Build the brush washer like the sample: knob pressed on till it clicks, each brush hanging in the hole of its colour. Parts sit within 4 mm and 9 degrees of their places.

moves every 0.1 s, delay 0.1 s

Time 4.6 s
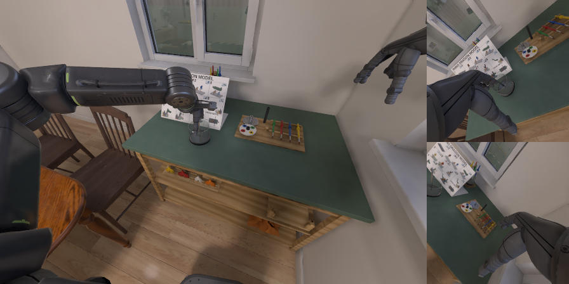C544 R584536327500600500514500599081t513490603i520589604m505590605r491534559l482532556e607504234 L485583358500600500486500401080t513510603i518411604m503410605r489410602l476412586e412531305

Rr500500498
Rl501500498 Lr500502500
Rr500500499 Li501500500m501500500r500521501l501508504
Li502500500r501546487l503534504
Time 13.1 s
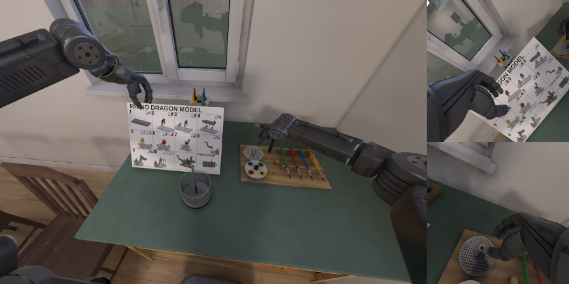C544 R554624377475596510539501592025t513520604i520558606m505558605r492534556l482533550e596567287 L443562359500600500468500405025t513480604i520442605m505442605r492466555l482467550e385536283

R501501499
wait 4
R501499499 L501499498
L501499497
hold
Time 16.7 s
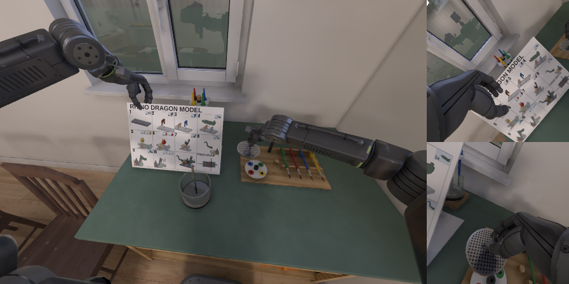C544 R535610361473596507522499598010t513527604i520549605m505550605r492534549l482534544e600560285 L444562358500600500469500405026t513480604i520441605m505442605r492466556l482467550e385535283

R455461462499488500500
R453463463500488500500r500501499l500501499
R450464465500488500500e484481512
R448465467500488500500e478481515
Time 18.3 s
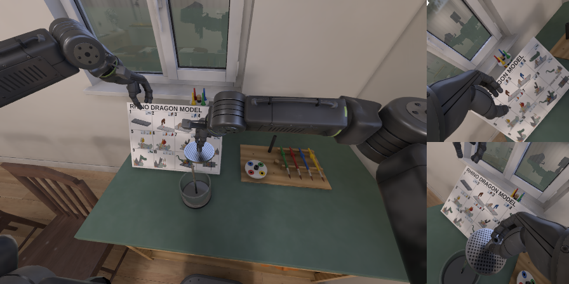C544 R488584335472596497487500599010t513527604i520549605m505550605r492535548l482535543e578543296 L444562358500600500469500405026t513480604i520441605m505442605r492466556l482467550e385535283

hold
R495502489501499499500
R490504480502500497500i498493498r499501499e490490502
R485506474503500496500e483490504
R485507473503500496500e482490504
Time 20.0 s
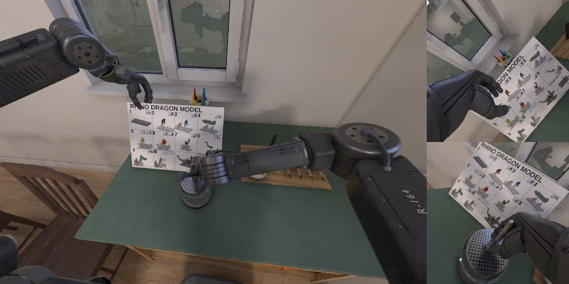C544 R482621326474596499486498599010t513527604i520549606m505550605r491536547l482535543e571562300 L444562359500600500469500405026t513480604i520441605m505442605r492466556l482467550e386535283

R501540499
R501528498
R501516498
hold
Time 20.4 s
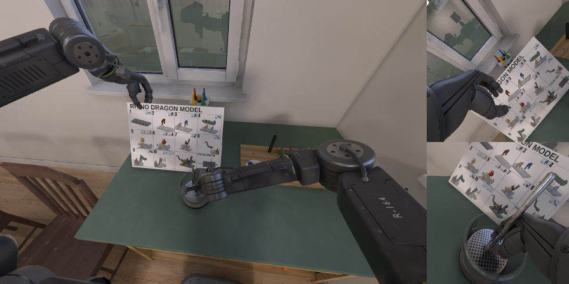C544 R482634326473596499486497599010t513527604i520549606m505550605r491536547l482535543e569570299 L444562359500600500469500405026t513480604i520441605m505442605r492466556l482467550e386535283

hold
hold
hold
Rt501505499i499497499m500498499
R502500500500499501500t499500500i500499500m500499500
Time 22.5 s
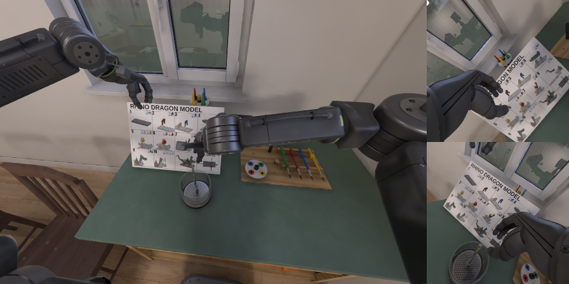C544 R491589330476597500491498600025t513521604i520558605m506558606r491535555l482533550e579539295 L444562359500600500469500405026t513480604i520441605m505442605r492466556l482467550e386535283

R558497530499511496500
R560503531498512496500
R560507531498511495500
R559510531499511495500
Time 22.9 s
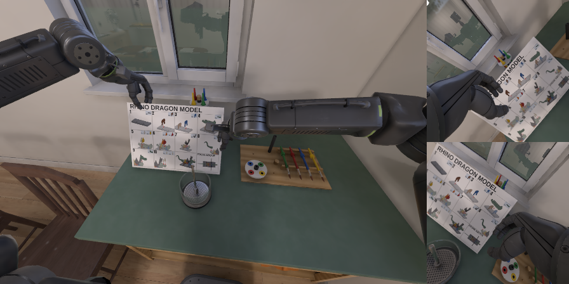C544 R511589341480598501505500600025t513521604i520558605m506558606r491534556l482533550e590537290 L444562359500600500469500405026t513480604i520441605m505442605r492466556l482467550e385535283

R558512531499511495500e521506488
R558514531499512495500e517506490
R557516531499512495500e514508492
R557518531499512495500e510510495
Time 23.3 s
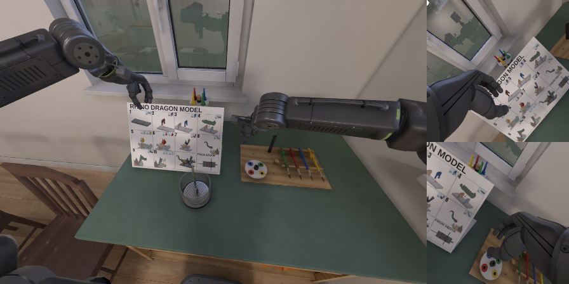C544 R531594352486599501518501598025t513521604i520558605m506558606r491534556l482533550e596540286 L444562359500600500469500405026t513480604i520441605m505442605r492466556l482467550e385535283

R556520531499511495500e508510496
R555520532499511495500e505515499
R555521532499511495500
R555523532499512495500
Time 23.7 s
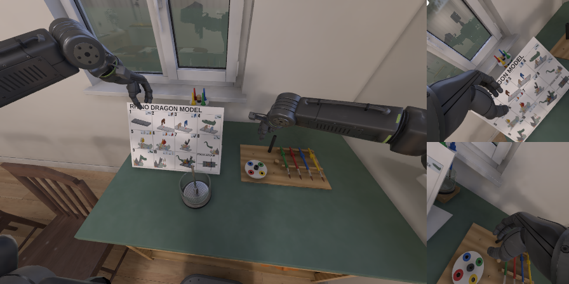C544 R551601363491600501531502595025t513521604i520558605m506558606r491534556l482533550e599544285 L444562359500600500469500405026t513480604i520441605m505442605r492466556l482467550e385535283

R554524532500512495500
R552524532500511495500
R549524530500511496500
R544522527500510496500
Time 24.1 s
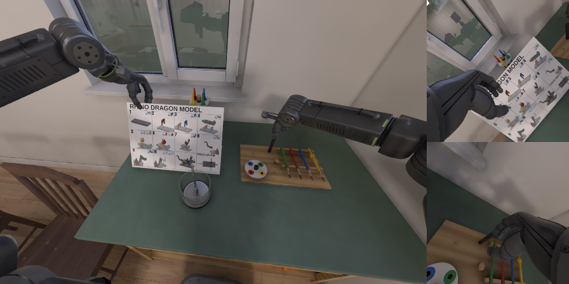C544 R569609374496600500544501590025t513521604i520558605m506558606r491534556l482533550e597550287 L444562359500600500469500405026t513480604i520441605m505442605r492466556l482467550e385535283

R532519520500507497500
R520516512500504498500
R508510505
R503504501501501499500
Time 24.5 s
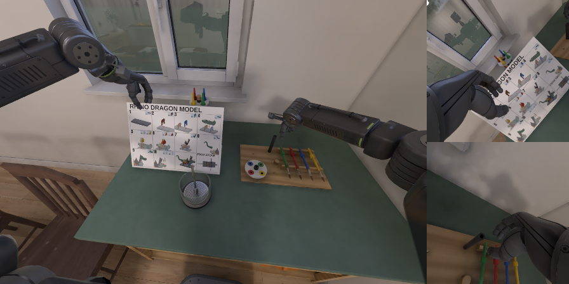C544 R578615379499600500549501587025t513521604i520558605m506558606r491534556l482533550e594554289 L444562358500600500469500405026t513480604i520441605m505442605r492466556l482467550e385535283

hold
hold
hold
hold
R492507502
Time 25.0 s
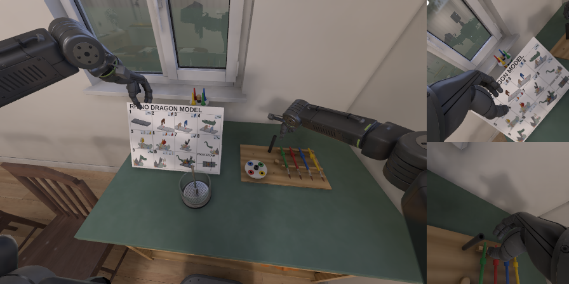C544 R578615380499600500550500587025t513521604i520558605m506558606r491534556l482533550e594555289 L444562358500600500469500405026t513480604i520441605m505442605r492466556l482467550e385535283

R484516506e482509511
R481529507e476516515
R484536506e477519512
R491537503
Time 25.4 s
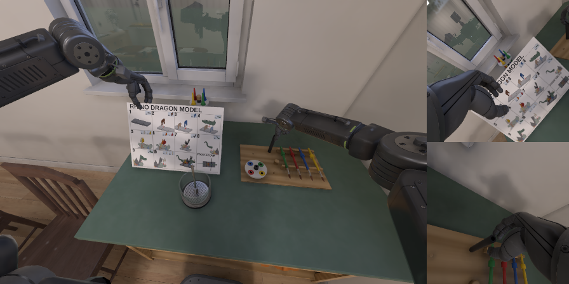C544 R573624382499600500550500587025t513521604i520558605m506558606r491534556l482533550e588559293 L444562359500600500469500405026t513480604i520441605m505442605r492466556l482467550e385535283

R496531501t500502500i500498500m500496499
R499520499500500500500t500505500i500496500m500494499
hold
Rt500504500i500496500m500495500
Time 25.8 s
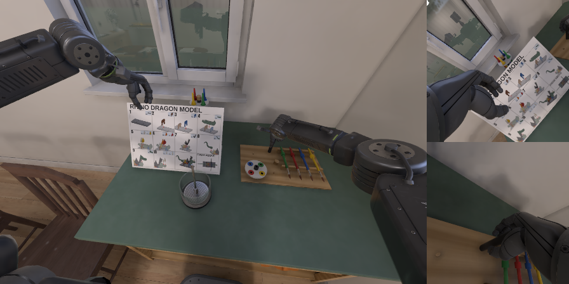C544 R572633383500600500550500587017t513524604i520555605m506553605r491534556l482533550e585564294 L444563358500600500469500405026t513480604i520441605m505442605r492466556l482467550e385536283

Rt500504500i500496500m500496500
Rt500504500i500496500m500496500
Rt499500500i500496500m500501500
Rt500499500i500496500
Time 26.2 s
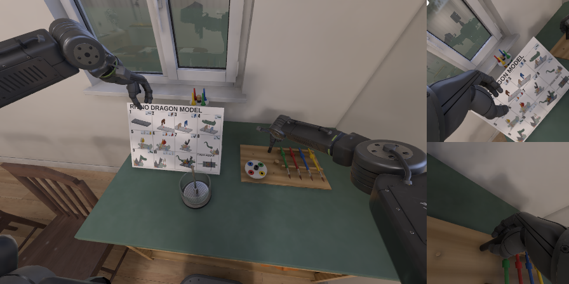C544 R572633383500600500550500587012t513526605i520551605m506551606r491534556l482533550e585564294 L444563358500600500469500405026t513480604i520441605m505442605r492466556l482467550e385536283

R501498498i500496501
R501492498i500496500
R501484499i500494500
R500476499t500503499i500498499m500499499
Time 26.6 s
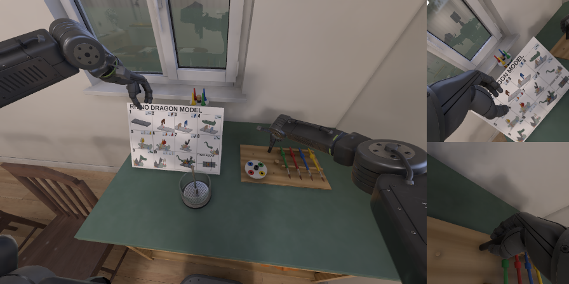C544 R572631383500600500550500587011t513525605i520546606m506552605r491534556l482533550e585563294 L444563358500600500469500405026t513480604i520441605m505442605r492466556l482467550e385536283

R500472499t500508498i499497499m499497499r500500498l500500499
R500473498t500503500i500497500m500498500r500501500l500500501
R500476497500499500500t499500500i500499500m499500500l500500501
R491479492500496500500t500503499i500498499m500497499r500500499l500500499
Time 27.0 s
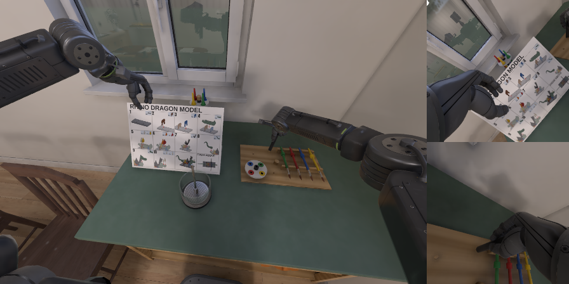C544 R572622383500600500550500587007t513528604i520543605m505552605r492534555l482533550e588558293 L444563358500600500469500405026t513480604i520441605m505442605r492466556l482467550e385536283

R480480486500493500500i499499499r500500497e508485497
R467476478500490500500t500506499i499498500m500496499l501500498e509482495
R457473472500487500500r500500498l501500498e509479494
R452469468500485500500t500504499i500498499r500500498e508479494
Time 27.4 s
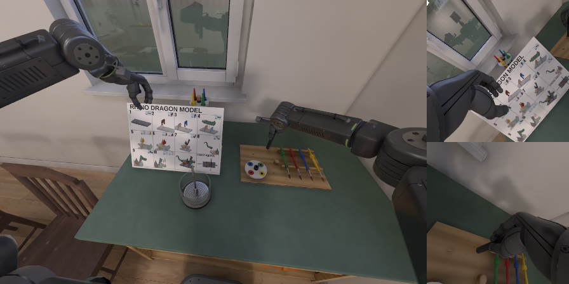C544 R562614377500600500540500592005t513529604i519542605m505552605r492534553l482533548e591552291 L444563358500600500469500405026t513480604i520441605m505442605r492466556l482467550e385536283

R450468467500483500500t500505499i500497499m500495498r500500498l500500498e505479495
R449468466499483501500t500506498m500494498e501479497
R449468466499483501500e499481498
R448468467499483501500r500501499l500501499
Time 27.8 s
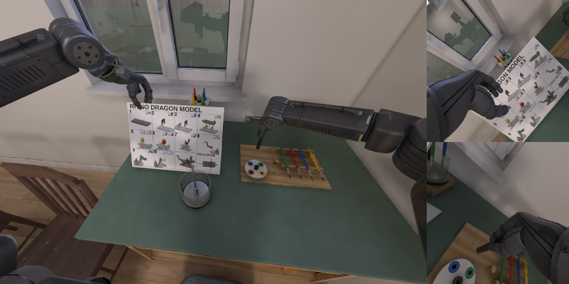C544 R547604367500600501524499597004t513529604i520540605m505551605r492534551l482533546e593546290 L444562358500600500469500405026t513480604i520441605m505442605r492466556l482467550e385535283

R448468467500482500500
R448469466499482500500
R447469466499482500500
R447471466499483500500e483482505
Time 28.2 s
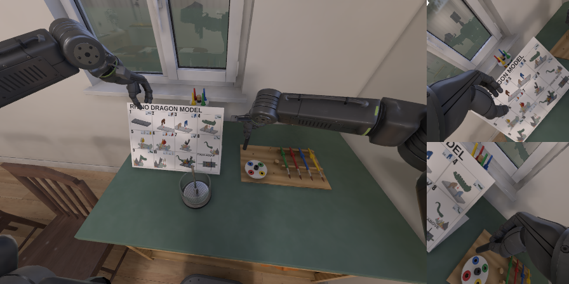C544 R526593355500600500501500600004t513529604i520540605m505551606r492535550l482534546e590539290 L444563359500600500469500405026t513480604i520441605m505442605r492466556l482467550e385536283

R446472466500483501500e480482506
R446474466500483501500e478482506
R445476465500483501500
R445478465500483500500
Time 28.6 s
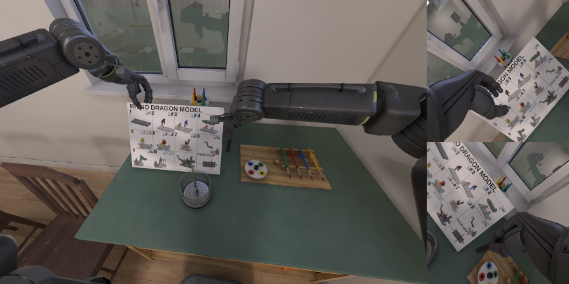C544 R510584345500600500483500599004t513529604i520540605m505551606r492535550l482534546e585534291 L444562359500600500469500405026t513480604i520441605m505442605r492466556l482467550e385535283

R445481465499483500500
R448485467499484500500
R453490470500485501500
R464496477500489501500t499506499r500500499l500500499
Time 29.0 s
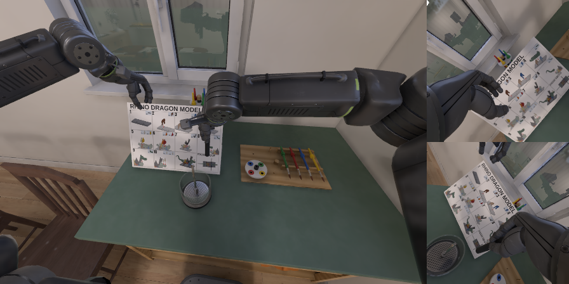C544 R491578334501600500464500593004t513529604i520540605m505551606r492535550l482534546e575530294 L444562359500600500469500405026t513480604i520441605m505442605r492466556l482467550e386535283

R477500484500492501500
R489505491e491500502
R496507495
R500506498
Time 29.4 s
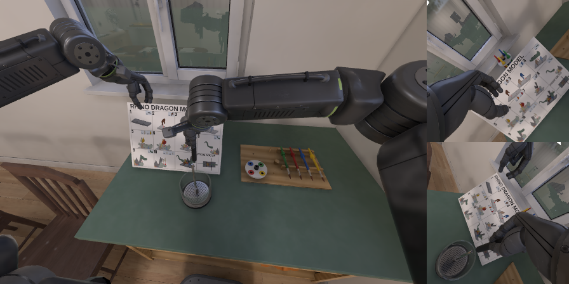C544 R483579329500600500456500590004t513529605i519540605m505551606r492535549l482534545e569529296 L444562359500600500469500405026t513480604i520441605m505442605r492466556l482467550e386535283

hold
hold
hold
R499493495501500499500
R497488491501500498500
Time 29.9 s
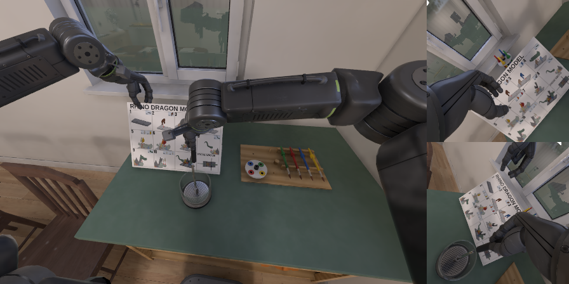C544 R482580329500600500456500590004t513529605i519540605m505551606r492535549l482534545e568530296 L444562359500600500469500405026t513480604i520441605m505442605r492466556l482467550e386535283

R495491487502500496500
R494500487502500495500e487488498
R496508490e489492499
R498513494
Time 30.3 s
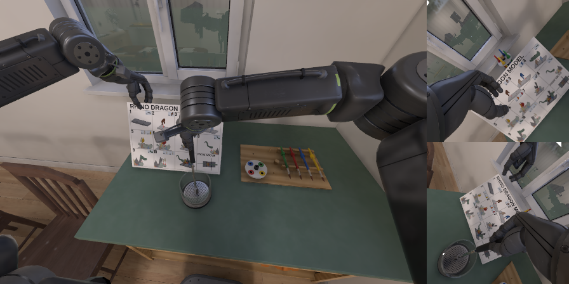C544 R481578326504600502456500590004t513529605i519540605m505551606r492535549l482534545e564525296 L444562359500600500469500405026t513480604i520441605m505442605r492466556l482467550e386535283

R500520497500500500500
R501527498499500502500
R502531499497500506500
R503533500495500511500
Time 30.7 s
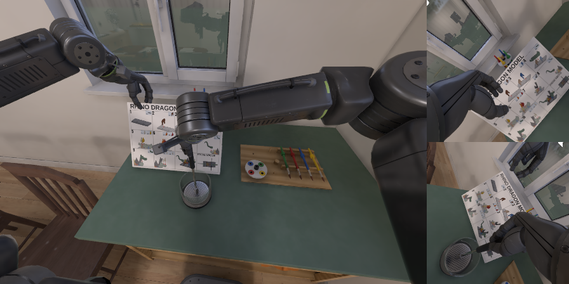C544 R480586325504600501456501590004t513529605i519540605m505551606r492535549l482534545e564530297 L444562359500600500469500405026t513480604i520441605m505442605r492466556l482467550e386535283

R504532500493500515500e521532505
R505532500492500517500t499506498i500501500
R505531500491500517500
R504532500492500516500t498505498m500496498
